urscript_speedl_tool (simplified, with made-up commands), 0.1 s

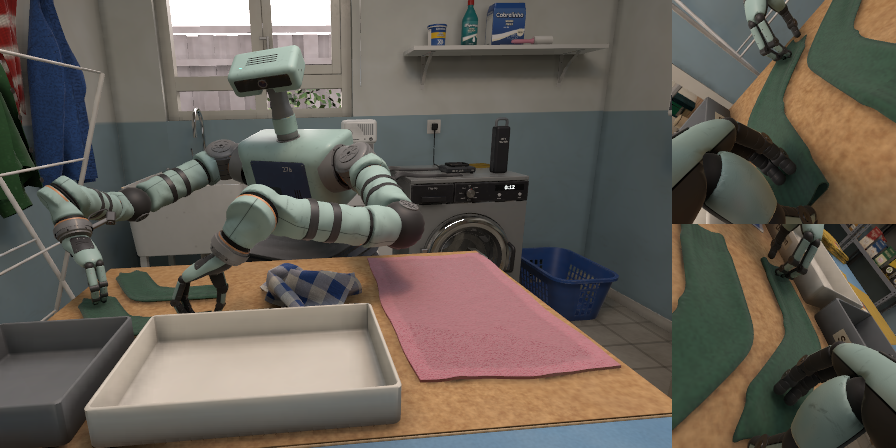R -468 323 741, 1 100 -1, 64 -2 -77, 39, tips 13 13 105, 18 65 105, 4 65 105. L -234 321 648, -3 100 0, 99 3 10, 30, tips 13 -18 104, 18 -61 105, 4 -61 105. Base. Camera 1161, -1 25 97, 100 2 0

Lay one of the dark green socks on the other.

right: speedl(in_tool([0.002, -0.002, 0.004, 0.00, 0.00, 0.00]), a=5)
right: rq_move(133)
right: set_thumb([0.000, 0.000, 0.000])
right: set_index([0.000, 0.000, 0.000])
right: set_middle([0.000, 0.000, 0.000])
left: speedl(in_tool([0.002, 0.003, 0.004, 0.00, 0.00, 0.00]), a=5)
left: rq_move(160)
left: set_thumb([0.000, 0.000, 0.000])
left: set_index([0.000, 0.000, 0.000])
left: set_middle([0.000, 0.000, 0.000])
set_base([0.000, 0.000, 0.00])
